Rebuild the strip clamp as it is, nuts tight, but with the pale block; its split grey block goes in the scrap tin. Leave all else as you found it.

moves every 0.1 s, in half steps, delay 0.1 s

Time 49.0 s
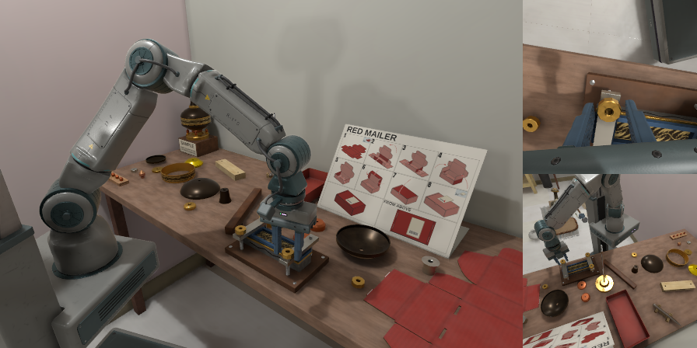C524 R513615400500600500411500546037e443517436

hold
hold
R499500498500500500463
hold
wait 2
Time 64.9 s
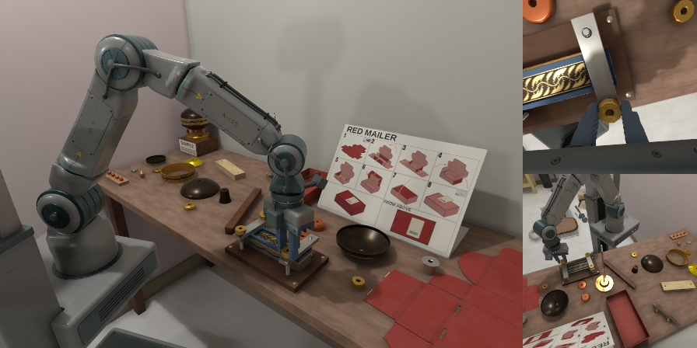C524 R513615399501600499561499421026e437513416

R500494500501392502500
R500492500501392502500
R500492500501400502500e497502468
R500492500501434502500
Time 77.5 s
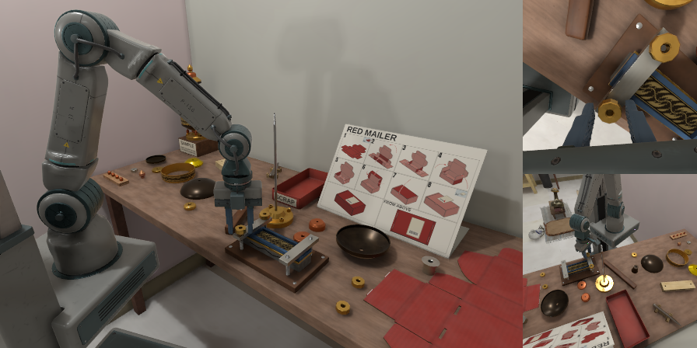C524 R485616424500600500600500492037e416502425

R500500500500612500500
R500500500500612500500
R500500500500610500500
R500498500498610499500
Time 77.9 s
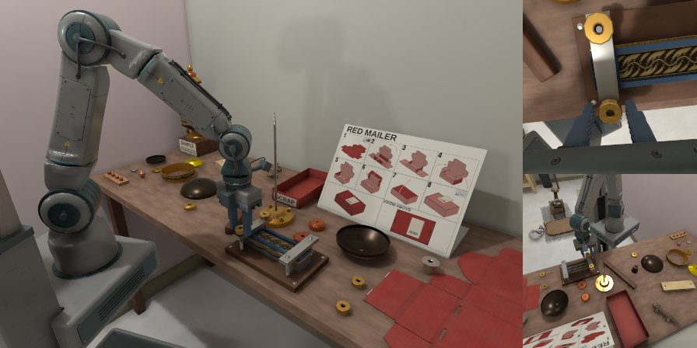C524 R485616424500600500565500424037e416502428

R500500500498612499500
R499500502500612500500
R499500502500610500500
R500500500500610500500
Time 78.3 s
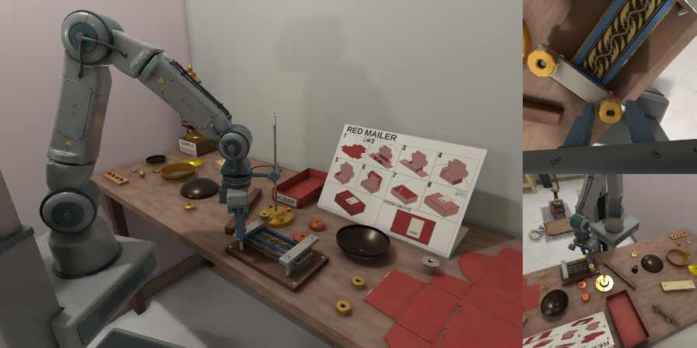C524 R485616424500600500494500400037e416502431

R500500500500612500500
R500500500500612500500
R500500500498610499500
R500500500498610499500
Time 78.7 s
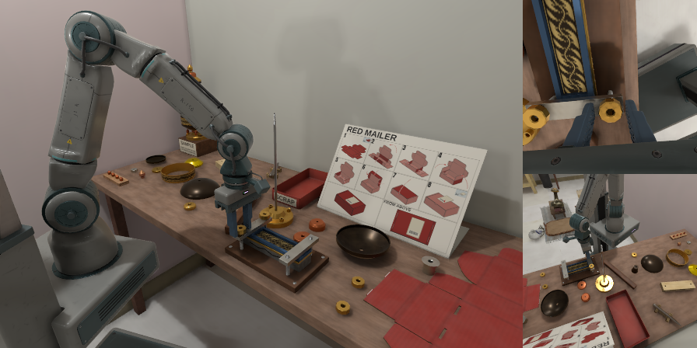C524 R485616425500600500426500433037e416502434

R500500500500612500500e501502511
R500500500500612500500
R500500500500612500500
R500500500498588499500
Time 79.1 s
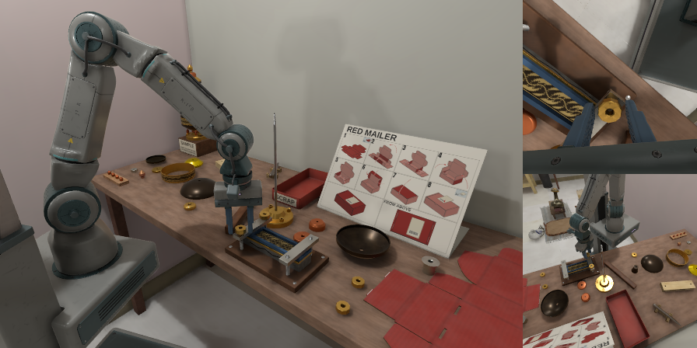C524 R485616424500600500400500504037e417503437

R498500499500546500500
hold
R500500500500502500500
hold
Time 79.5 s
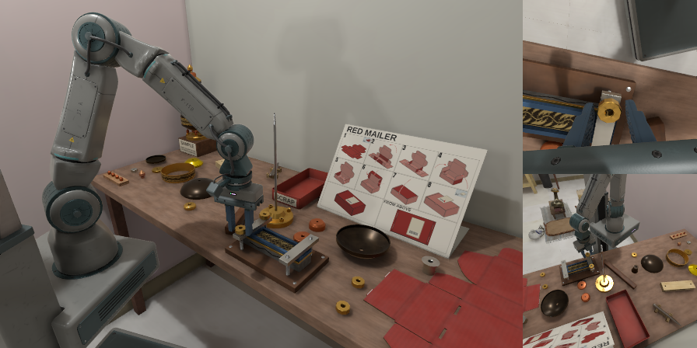C524 R485616424500600500409500542037e417503439

hold
R500498500500498500463
hold
hold
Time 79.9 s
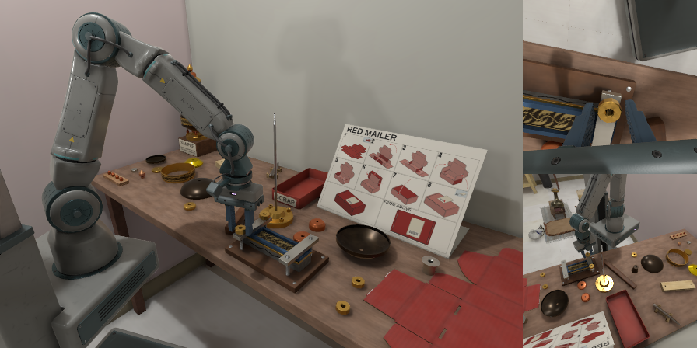C524 R485616425500600500410500543035e417503439

hold
R500500500500494500500
R500500500500458500500
R500500500500418500500
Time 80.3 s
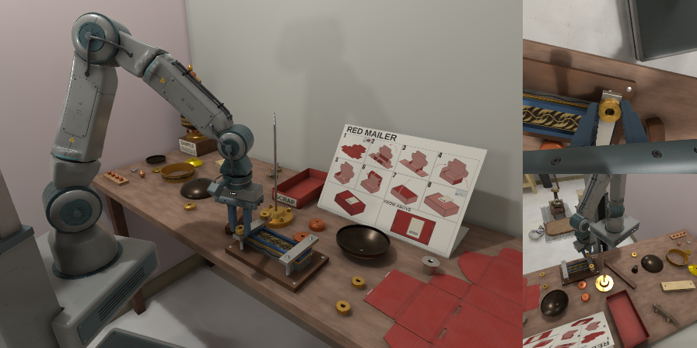C524 R485616425500600500408500539026e417503439

R500500500502394501500
R500500500502388501500
R500500500502388501500
R500500500502388501500
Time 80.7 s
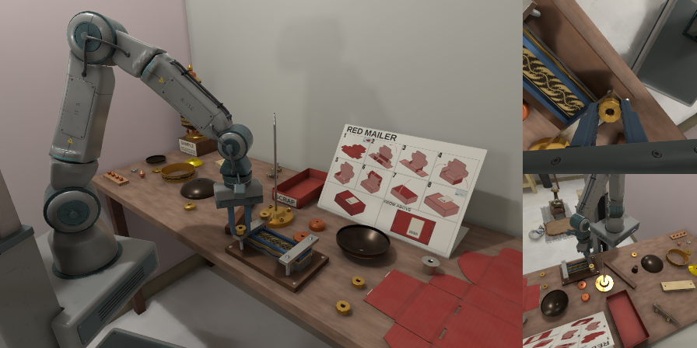C524 R485616425500600500405500468026e416503435

R500500500502390501500
R500500500501390502500
R502500501501388502500
R502500501501388502500
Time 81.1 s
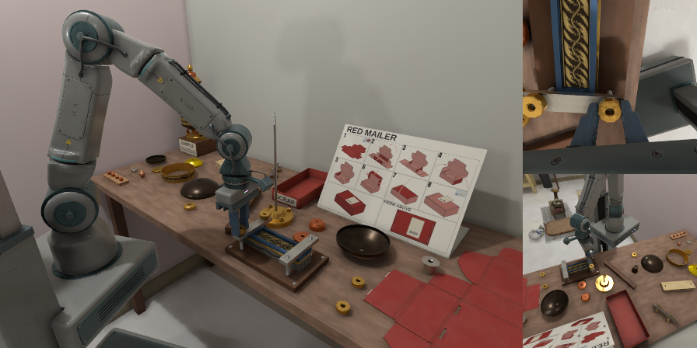C524 R485615424501600500454500411026e416502432

R502500501501388502500
R502500501501390502500
R502500501501388502500
R501500502501388502500
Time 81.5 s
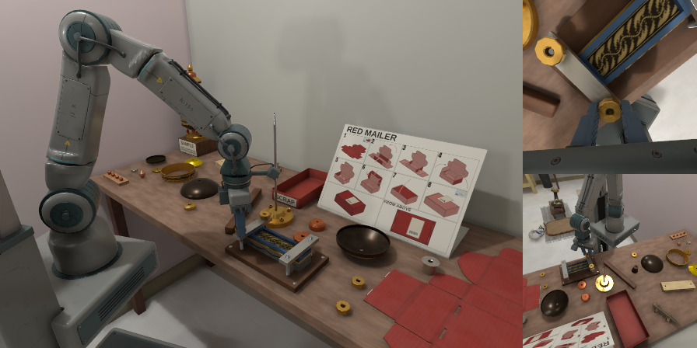C524 R485615424500600500529500404026e416502429

R501500502501388502500
R501500502501390502500
R501500502501388502500
R501500502501388502500
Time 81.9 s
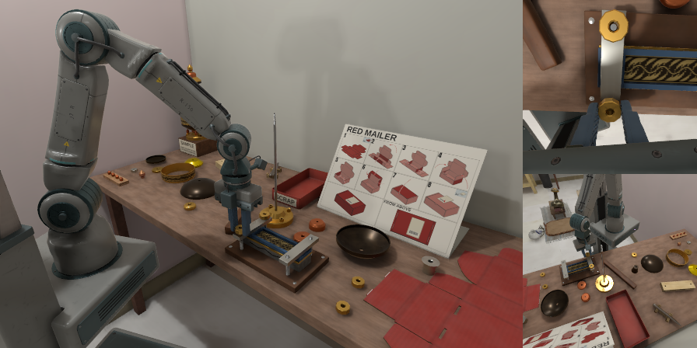C524 R485615424501600500587499451026e416502427

R501500502501388502500
R501500502501390502500
R499500502501388502500
R499500504501388502500
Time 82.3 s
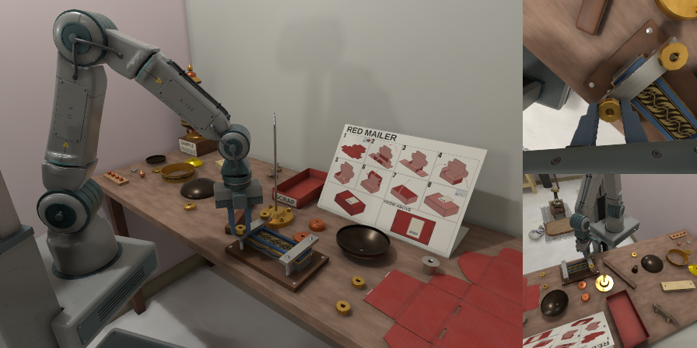C524 R485615424501600500596499526026e416502425

R499500504501388502500
R499500504501390502500
R499500504499394502500
R499500502499406502500
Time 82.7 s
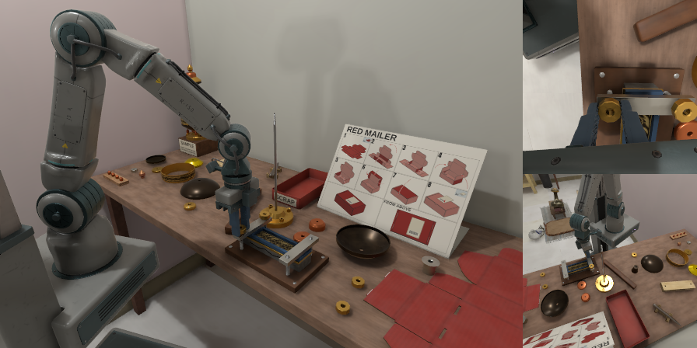C524 R485615424501600500551499586026e416502423

R498500501499434502500
R498500501499464502511
hold
hold
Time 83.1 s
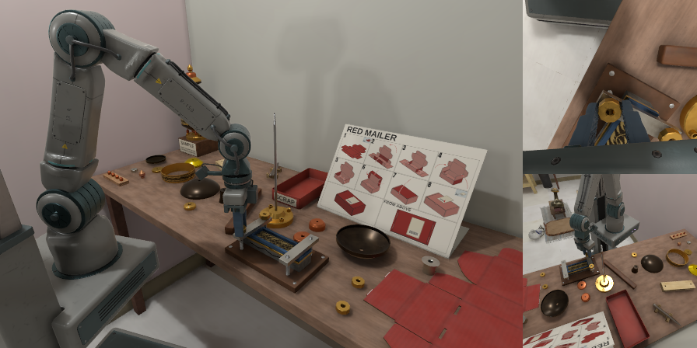C524 R485615424501600500512500599037e416502421

hold
R500500500499508502500
R500500500500542500500
R500500500500582500500
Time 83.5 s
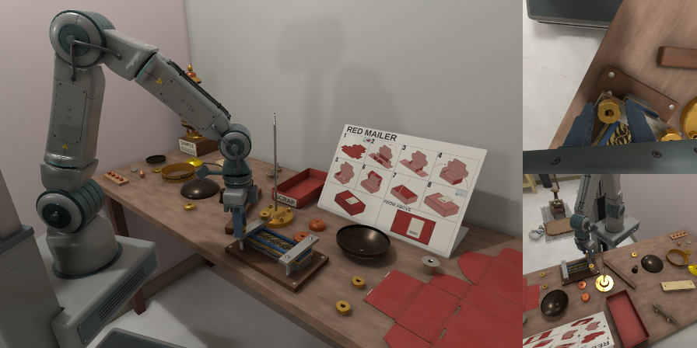C524 R485615425500600500514500599037e416502421

R500500500500606500500
R500500500498612499500
R500500500498612499500
R500500500498612499500
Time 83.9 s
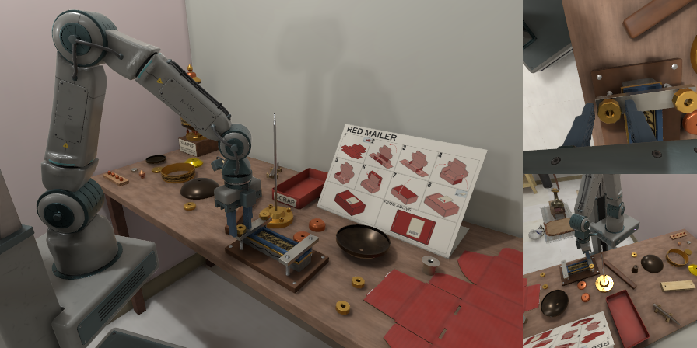C524 R485615424500600500577500563037e416502423

R500500500500612500500
R500500500500610500500
R500500500500610500500e501500504
R500500500498610499500
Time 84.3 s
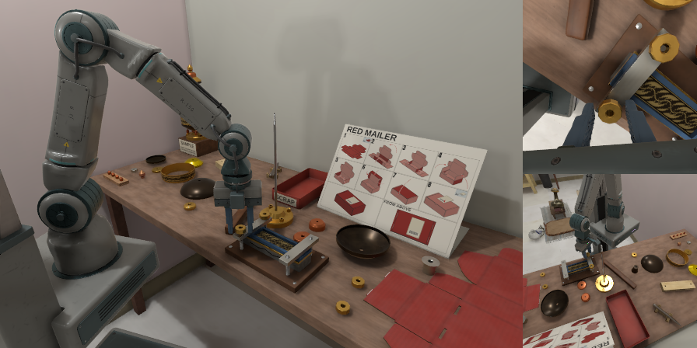C524 R485615424500600500600500492037e416502426

R500500500498612499500
R499500502500612500500
R500500500500612500500
R500500500500612500500
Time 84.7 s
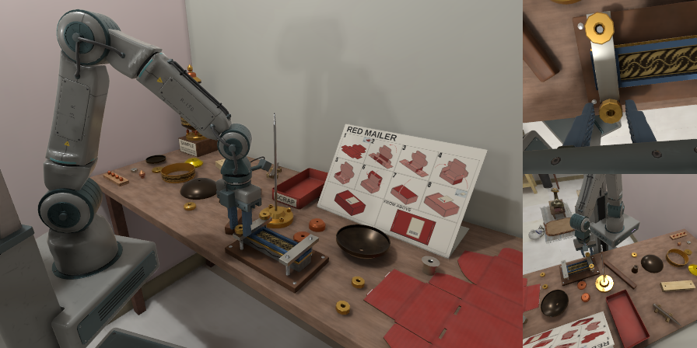C524 R485615425500600500572500431037e416502427

R500500500500610500500
R500500500500610500500
R500500500500610500500
R500498500498612499500
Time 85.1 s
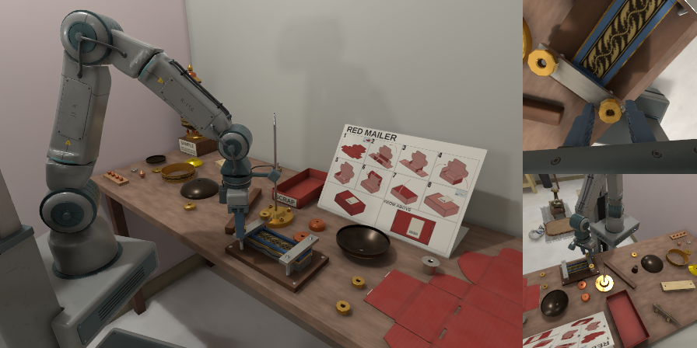C524 R485615424500600500504500400037e416502430

R500500500498612499500
R500500500500612500500
R500500500500610500500
R500500500500610500500
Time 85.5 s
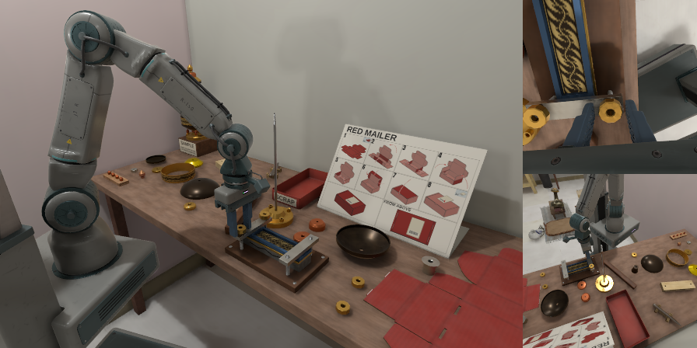C524 R485615425500600500426500433037e416502433

R499500502500612500500
R500500500500612500500
R500500500498610499500e501502513
R500500500498604499500
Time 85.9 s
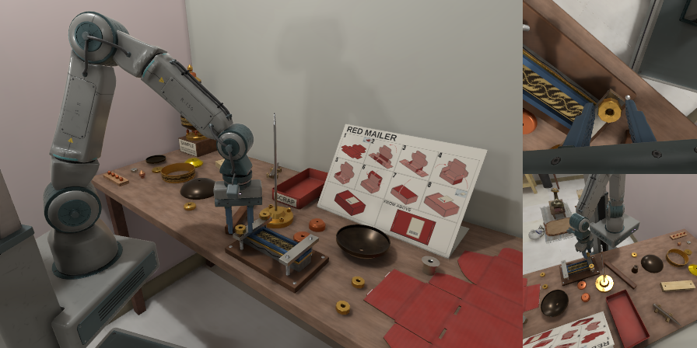C524 R485615425500600500400500494037e416503437

R500500500500568500500
R500500500500528500500
R500500500
R500500500500500500500
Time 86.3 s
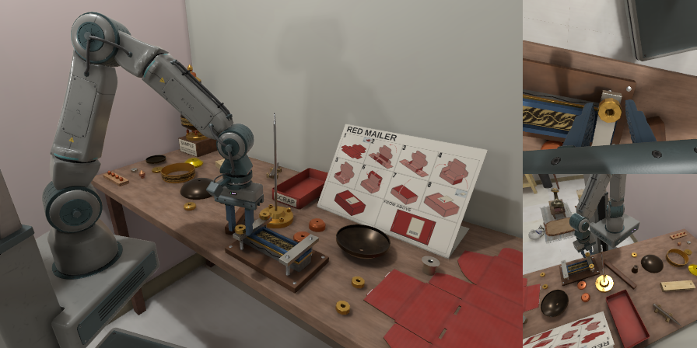C524 R485615424500600500410500543037e416503438

hold
R500500500
R500500500500500500463
hold
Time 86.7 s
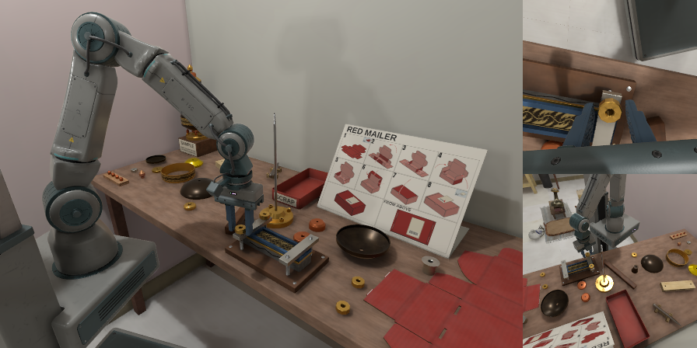C524 R485615425500600500410500543036e416503438

hold
hold
R500500500500476500500
R500500500500436500500
R500500500500402500500
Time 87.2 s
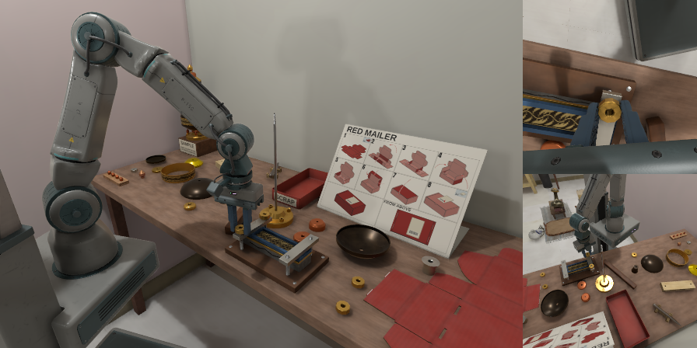C524 R485615424500600500409500542026e416503438

R500500500500390500500
R500500500502388501500
R500500500502390501500
R500500500502390501500
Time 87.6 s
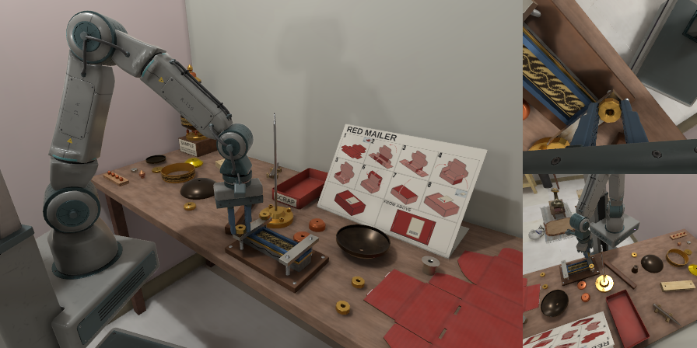C524 R485615424500600500405500468026e416503435

R500500500502390501500
R500500500501388502500
R502500501501388502500
R502500501501388502500
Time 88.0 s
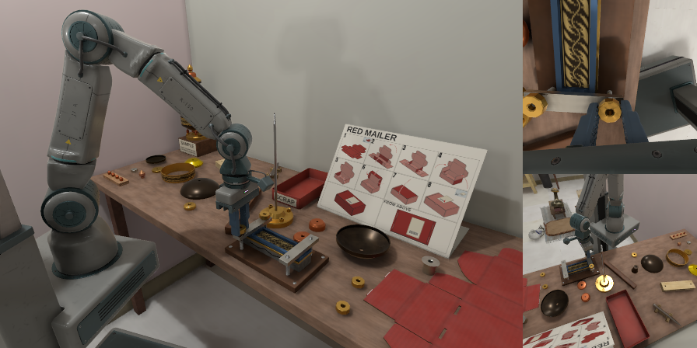C524 R485615424501600500445500416026e416502431

R502500501501388502500
R502500501501388502500
R501500502501390502500
R501500502501390502500
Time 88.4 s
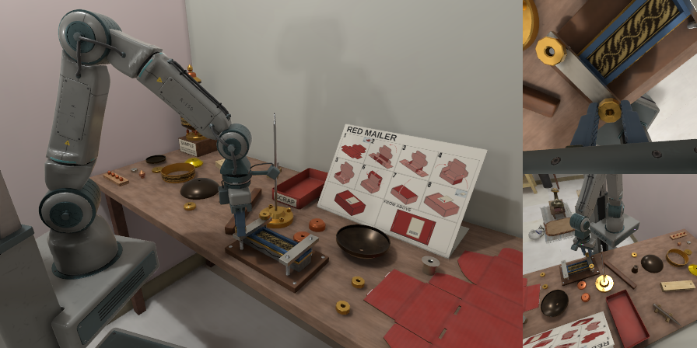C524 R485615424501600500529499404026e416502429

R501500502501388502500
R501500502501388502500
R501500502501388502500
R501500502501388502500
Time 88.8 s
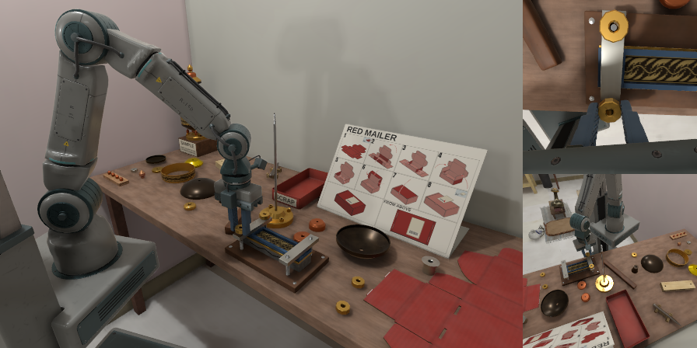C524 R485615424501600500588499452026e416502426

R501500502501388502500
R499500502501390502500
R499500502501390502500
R499500502501388502500
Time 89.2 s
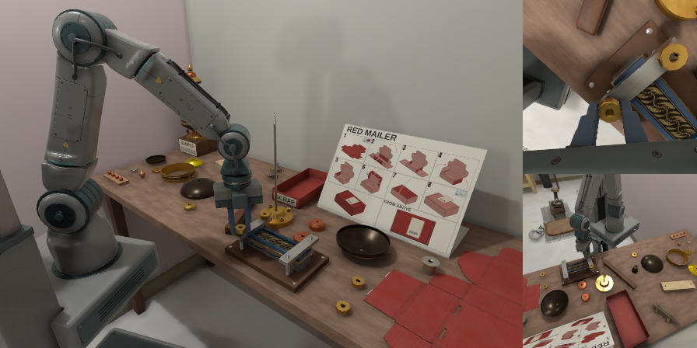C524 R485615424501600500596499527026e416502424

R499500502499388502500
R499500502499392502500
R499500502499398502500
R499500502499418502500
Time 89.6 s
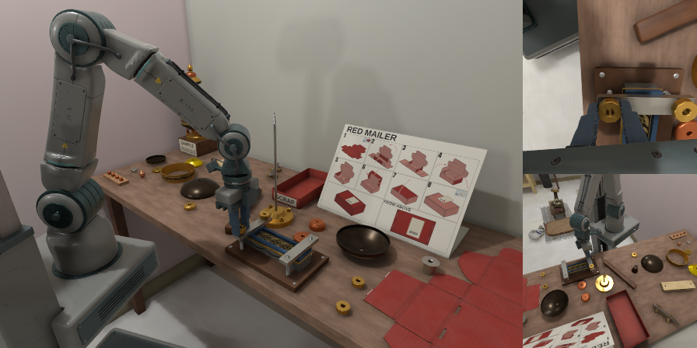C524 R485615424501600500559499581026e416502422

R499500502499450502500
R499500502499478502511
hold
hold
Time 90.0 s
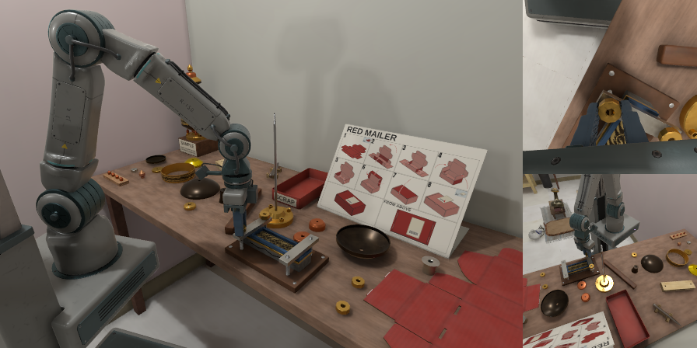C524 R485615424501600500513499599035e416502421

R498500499499500502500
R498500499499522502500
R500500500500564500500
R500500500498598499500
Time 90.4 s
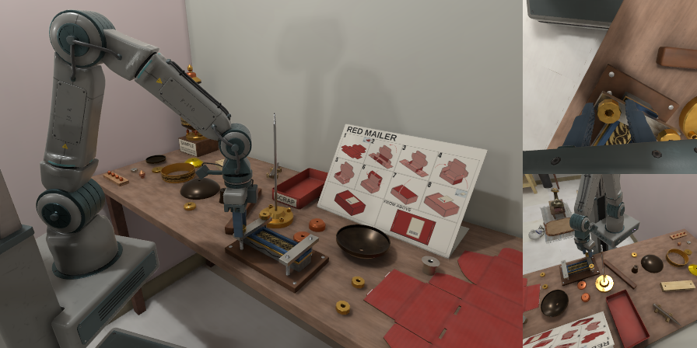C524 R485615425500600500517500599037e416502421

R500500500498610499500
R500500500498612499500
R500500500500612500500
R500500500500612500500
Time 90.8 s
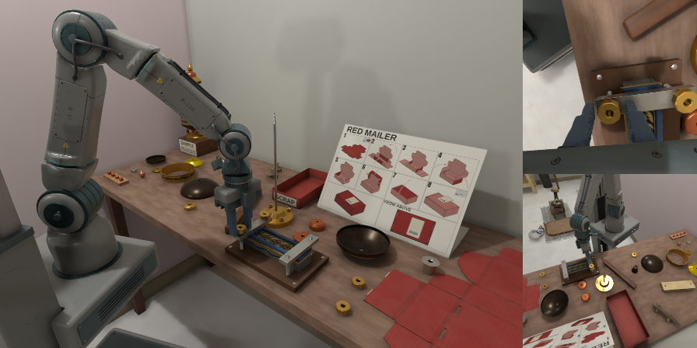C524 R485615425500600500571500571037e416502424

R500500500498610499500
R500500500498610499500
R500500500500612500500
R501500498500612500500e501500504
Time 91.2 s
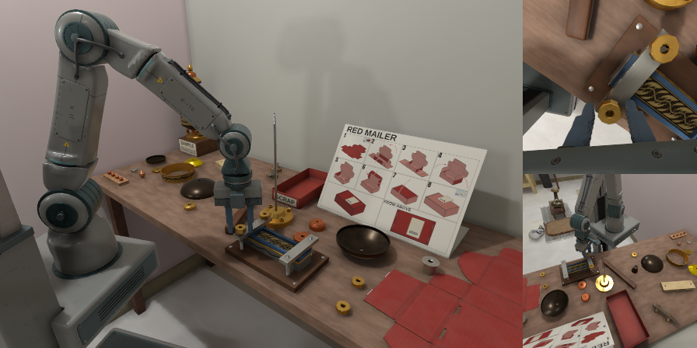C524 R485615425500600500600500492037e416502426

R500500500500612500500
R500498500498610499500
R500498500498610499500
R500500500500612500500
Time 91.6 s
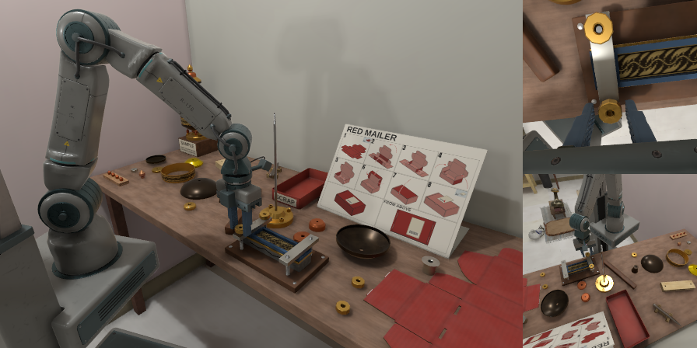C524 R485615425500600500565500424037e416502427

R500500500500612500500
R500500500500612500500
R500500500498610499500
R498500499500610500500
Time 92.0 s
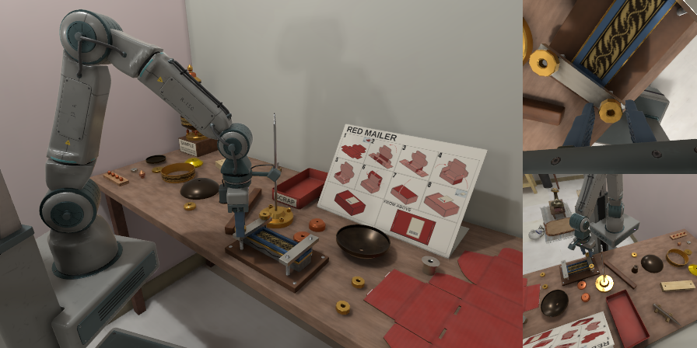C524 R485615425500600500494500400037e416502430

R500500500500610500500
R500500500500612500500
R500500500498612499500
R500500500498612499500
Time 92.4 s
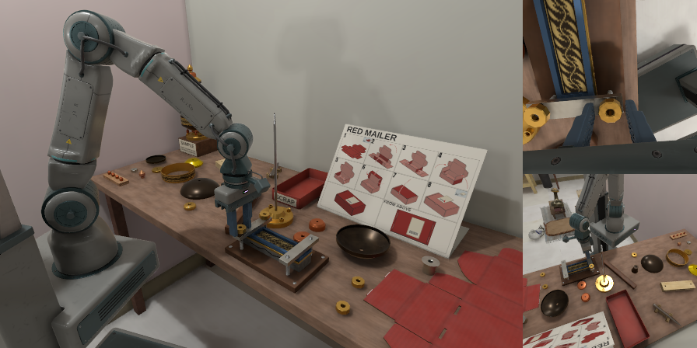C524 R485615424500600500426500433037e416502433

R500500500500612500500
R500500500500610500500
R500500500500610500500e501502513
R500500500500588500500
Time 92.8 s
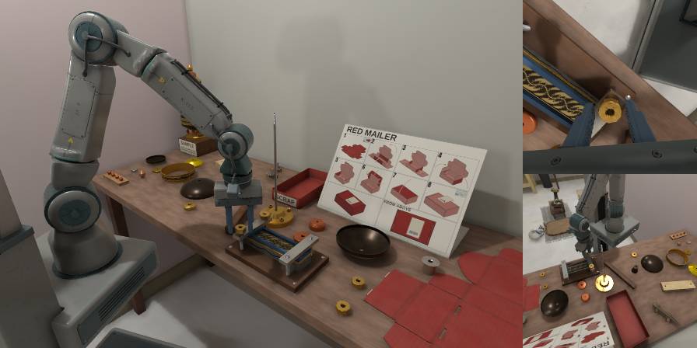C524 R485615424500600500400500504037e416503437

R500500500500548500500
hold
hold
hold
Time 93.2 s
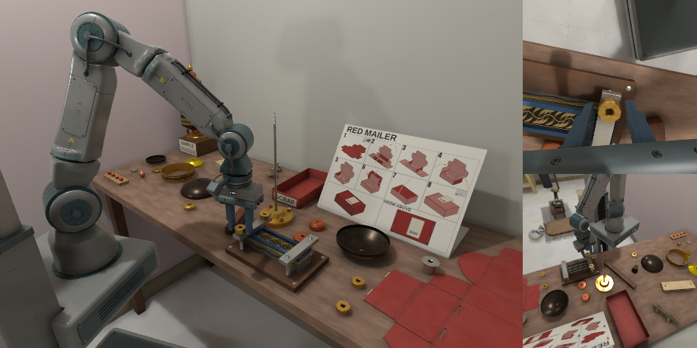C524 R485615425500600500410500543037e416503438

R500500500500500500463
hold
hold
hold
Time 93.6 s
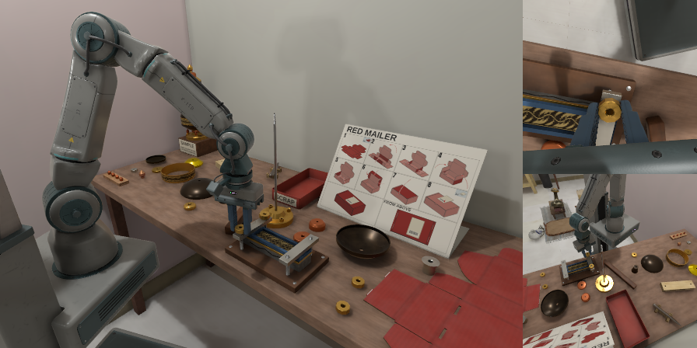C524 R485615425500600500410500543027e416503438

R500500500500476500500
R500500500500436500500
R500500500500404500500
R500500500500392500500
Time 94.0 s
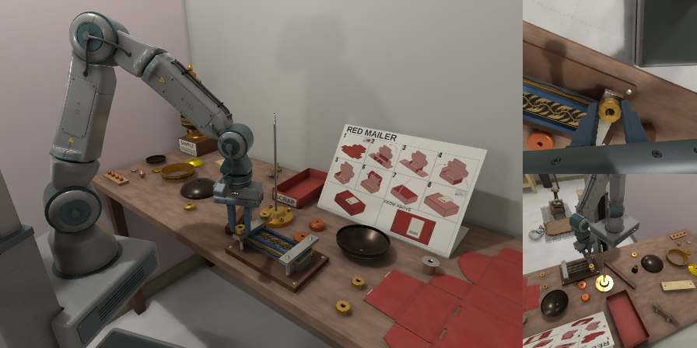C524 R485615425500600500401500516026e416503437

R500500500502390501500
R500500500502388501500
R500500500502388501500
R500500500502390501500
